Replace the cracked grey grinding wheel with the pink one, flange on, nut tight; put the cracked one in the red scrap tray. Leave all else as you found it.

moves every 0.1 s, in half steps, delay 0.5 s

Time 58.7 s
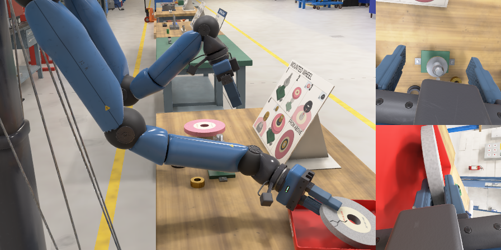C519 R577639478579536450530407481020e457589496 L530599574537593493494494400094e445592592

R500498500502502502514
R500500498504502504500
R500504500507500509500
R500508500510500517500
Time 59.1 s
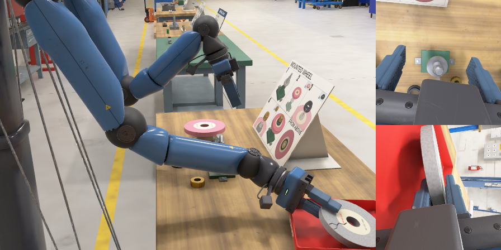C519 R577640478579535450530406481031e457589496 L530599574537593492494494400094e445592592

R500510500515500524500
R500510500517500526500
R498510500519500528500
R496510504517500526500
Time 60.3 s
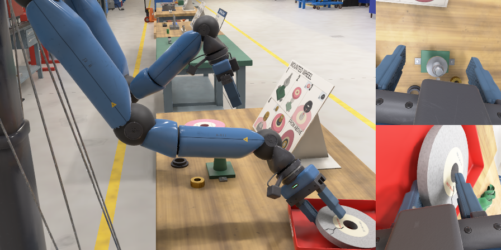C519 R574646479560570461559428462049e460588495 L530599574537593492494494400094e445592592

R496430502
R502412500
R502402500
R500404500
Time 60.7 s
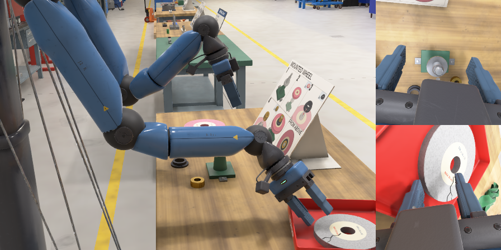C519 R569644483560570461559429462049e455590495 L530599574537593492494494400094e445592592

R500414500
R500434498
R500458498
R502480498
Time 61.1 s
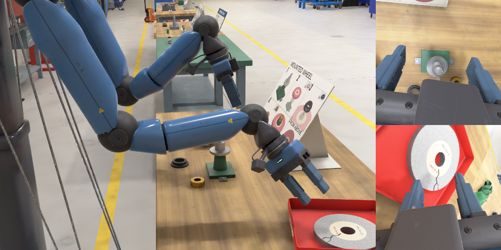C519 R567626484560571462559429462049e454591496 L530599574537593492494494400094e445592592

hold
R500500500
hold
hold
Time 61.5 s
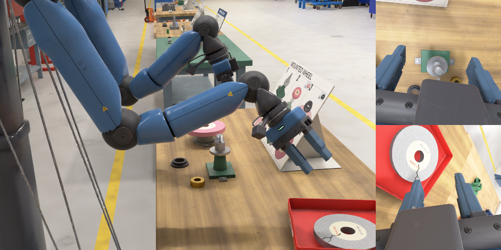C519 R567609484560571462559429462049e456590496 L530599574537593492494494400094e445592592

B499503500
B497509500
B494517500
B492523500
B490529500
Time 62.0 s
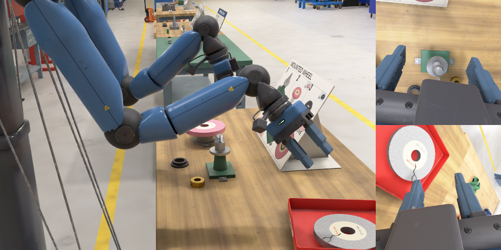C519 R567608484559571461559429462049e457589496 L530599574537593492494494400094e445592592

B488535500
B486539500
B485543500
B484546500
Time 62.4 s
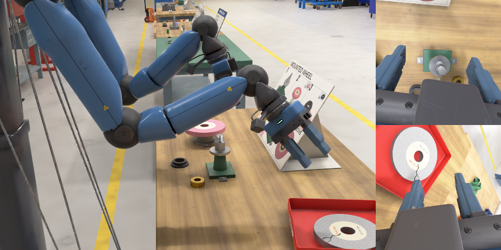C519 R566608486559571462559429461049e455589500 L529599577537593493494495400094e443592595

B483548500
B483550500
B483551500
B483550500
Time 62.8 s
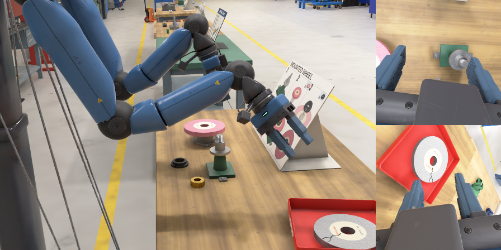C519 R559608504559571461559429462049e447589519 L521599595537593493494494400094e435592615

B483548501
B484546501
B485543500
B486539500
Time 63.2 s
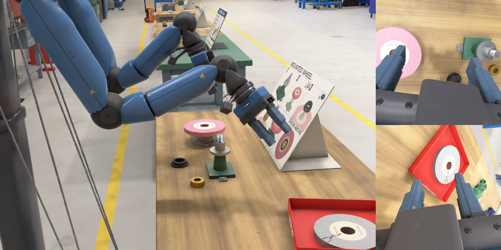C519 R550608526559571461559429462049e438589541 L512598616537593493494494400094e426592636

B488533500
B490528500
B492523500
B494516500
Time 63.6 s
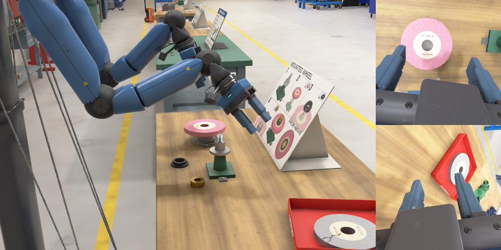C519 R541608547560570461559429462049e430589561 L504599637537593492494494400094e418592657

B497509500
hold
hold
hold
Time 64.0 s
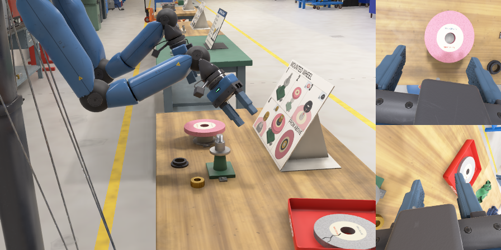C519 R536607560560570461559429462049e425589571 L498598650537593492494494400094e413592667

hold
hold
R498496504
hold
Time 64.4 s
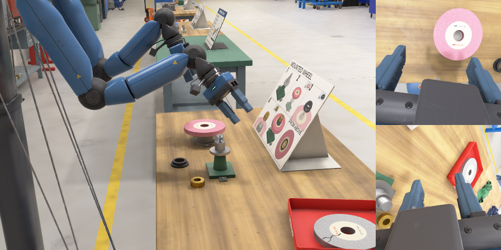C519 R534608564560570461559429462049e423589576 L496598655537593492494494400094e412592671

hold
hold
R491504511498496496496
R478508530499492492500
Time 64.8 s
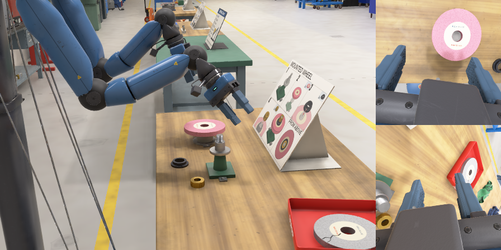C519 R534608564559571461559429462049e424589576 L496599654537593493494494400094e412592671

R464514550498486486500
R452518567496480479500
R444524578495476475500
R442526582495476475500
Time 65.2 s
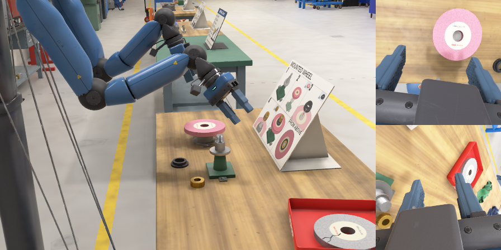C519 R534608564560570462559429462049e422590576 L496599654537593493494494400094e412592671

R440526580495476475500
R442526582495474473500
R442524584495474473500
R440524583495476475500
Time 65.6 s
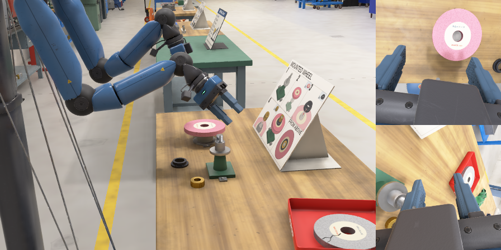C519 R527611574570563467555422469045e410594576 L496599654537593493494494400094e412592671

R438526581495476475500
R438526583495474475500
R440524583497474475500
R440524583497476475500
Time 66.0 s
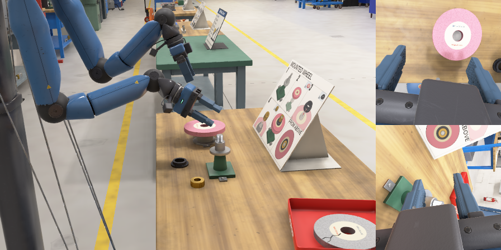C519 R512617595588544481541410484045e387598571 L496599654537593493494494400094e412592671

R442524578495478477500
R447522570494478479500
R461516554498484484500
R476508533499490490500
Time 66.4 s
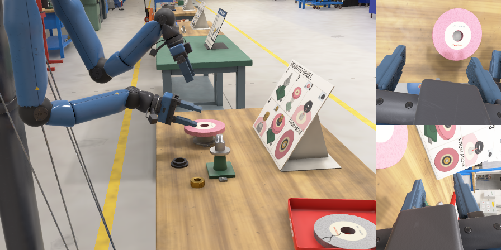C519 R499622613597526497526404494045e379598565 L496598654537593493494494400094e412592671

R488502517499494494500
hold
hold
R502500498
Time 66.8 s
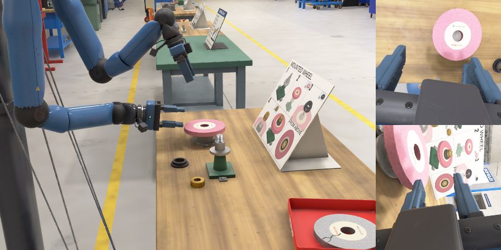C519 R486628630599510513510400500045e380598564 L496599654537593493494494400094e412592671

R502502498
R502512500500500498500
R502526500500500496500
R504540498501500494500
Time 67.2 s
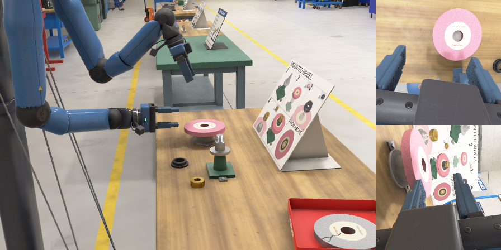C519 R484628633599506516506400501045e380598564 L496599654537593493494494400094e412592671

R508546499501500494500
R520536500503500494500
R532522504
R544512505
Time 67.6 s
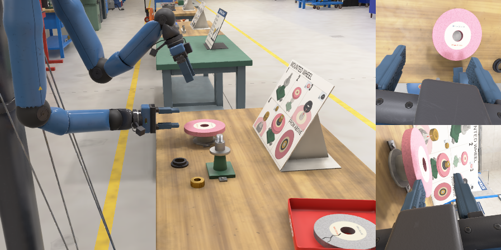C519 R484630633599505516505400501045e381598565 L496599654537593493494494400094e412592671

R549504508
R541500507
R528500505
R514500502
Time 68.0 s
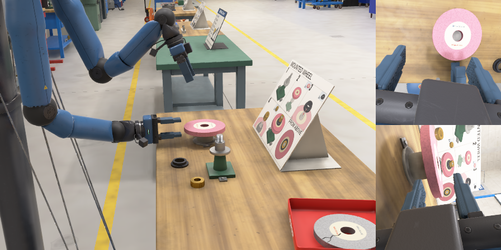C519 R488639633599500516500400499045e386598572 L496599654537593493494494400094e412592671

hold
hold
hold
hold
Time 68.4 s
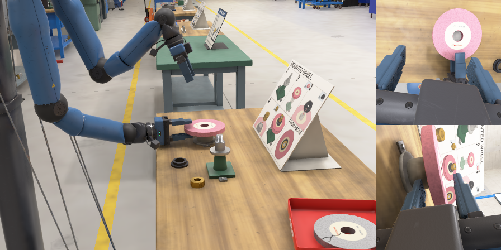C519 R497640635599500516500400499045e392598577 L496599654537593493494494400094e412592671

hold
R500500502
hold
hold
